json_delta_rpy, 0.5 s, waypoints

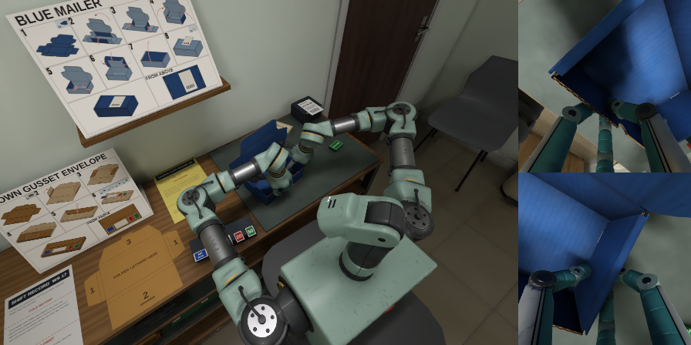R 510 -227 41, 30 5 -95, 16 -99 0, 14, tips 0 -29 145, 12 4 144, 1 4 147. L 431 -97 52, 8 -17 -98, 100 5 8, 0, tips 0 9 146, 3 -3 146, -6 -2 146. Base. Camera -42 234 862, 57 -29 -77, -52 -85 -6

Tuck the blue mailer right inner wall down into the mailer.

{"right": {"position": {"x": -1.7, "y": 1.3, "z": -5.5}, "rotation": {"roll": -8.6, "pitch": -0.8, "yaw": -1.3}, "grip": 0.09, "thumb": {"thumb_x": 0.0, "thumb_y": 1.1, "thumb_z": -0.4}, "index": {"index_x": -4.5, "index_y": -0.4, "index_z": -1.2}, "middle": {"middle_x": 5.8, "middle_y": -7.8, "middle_z": -5.7}}, "left": {"position": {"x": -0.8, "y": -0.2, "z": -4.3}, "rotation": {"roll": 0.2, "pitch": 0.3, "yaw": -0.2}, "grip": 0.31, "thumb": {"thumb_x": 0.0, "thumb_y": -28.5, "thumb_z": -20.2}, "index": {"index_x": -35.5, "index_y": 21.9, "index_z": -38.3}, "middle": {"middle_x": 34.5, "middle_y": 19.1, "middle_z": -36.0}}, "base": {"forward": 0.0, "left": -0.1, "turn_left": 0.0}}
